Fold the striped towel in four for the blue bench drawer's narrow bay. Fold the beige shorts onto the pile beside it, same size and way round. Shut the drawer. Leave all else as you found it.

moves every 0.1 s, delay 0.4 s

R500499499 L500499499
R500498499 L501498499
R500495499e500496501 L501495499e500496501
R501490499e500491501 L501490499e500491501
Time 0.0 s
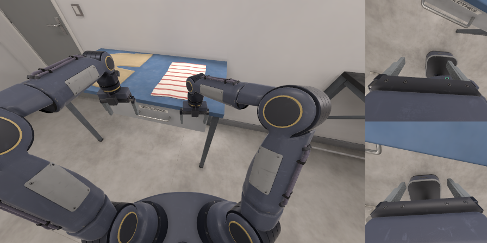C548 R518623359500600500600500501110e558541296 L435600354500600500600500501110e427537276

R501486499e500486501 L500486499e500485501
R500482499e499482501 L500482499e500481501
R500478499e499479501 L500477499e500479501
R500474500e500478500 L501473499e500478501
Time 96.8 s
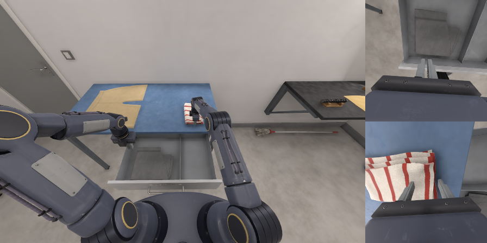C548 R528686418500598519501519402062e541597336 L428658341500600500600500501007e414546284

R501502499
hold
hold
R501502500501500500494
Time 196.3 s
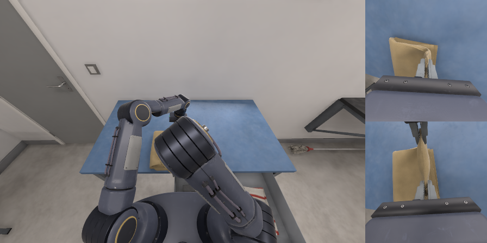C548 R497668354473583549596525510007e502555284 L493669385475597495596526509007e466581330

R507513500500500506500 L507513501499500506500
R506512500500500505500 L505512500499500505500
R505512499500500505500e500516519 L505511500500501505500
R505510500500500505500e501515517 L505510500500501505500
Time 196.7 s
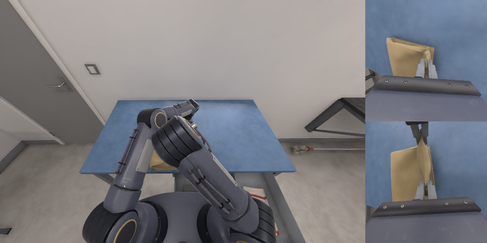C548 R501674355460578548591541509007e501562294 L497675385460591495591540509007e478592331

R504510499499500505500e503514517 L504509500500500505500
R502509499499500505500 L502509499500500505500
R501507499499500505500 L501508499500500505500
R500504499
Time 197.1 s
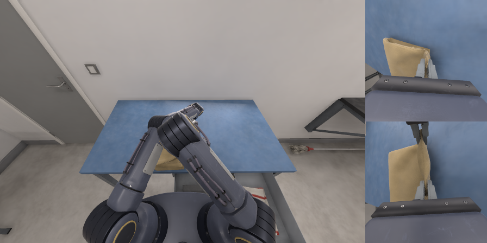C548 R504680355455575548588547509007e501568301 L499681386453588494588547508007e485601330

hold
hold
hold
hold
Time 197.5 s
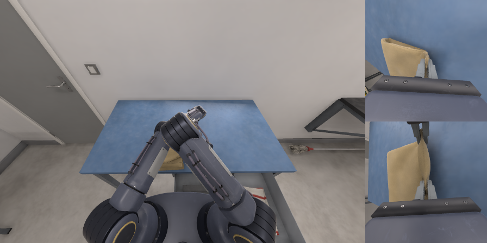C548 R505683355450573547584553508007e502572306 L500685386447585493584553508007e489608330

hold
R499500499 L499500499
L498500499
R499500499
R499500499
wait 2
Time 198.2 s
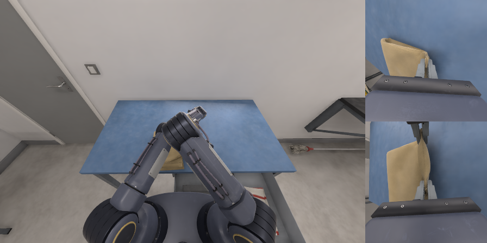C548 R504684355450573547584553508007e502572306 L500685386447585493584553509007e488607330

R501500499501500498507 L501500498500500498507
R502501499501500496519 L502500499500500496519
R504501499501500494500 L503500499500500494500
R506501500501500492533 L506501500501500491533
R508500500501500490500 L508501499501500490500
